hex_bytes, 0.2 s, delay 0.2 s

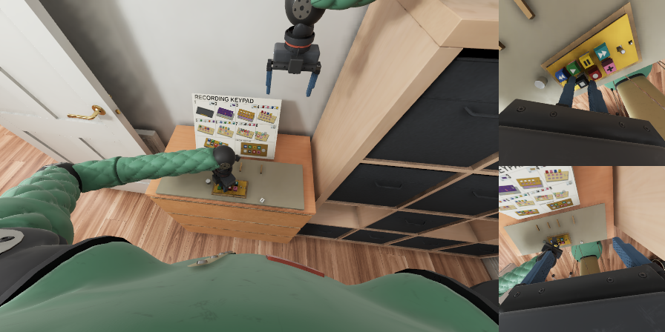R 119 343 495, 0 100 0, 100 0 -10, 110. L -117 750 372, -11 99 -8, 62 1 -79, 24. Camera 803, 0 84 54, 100 0 0

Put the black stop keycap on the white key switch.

8008008008008008000007FB7FD807800800800A46
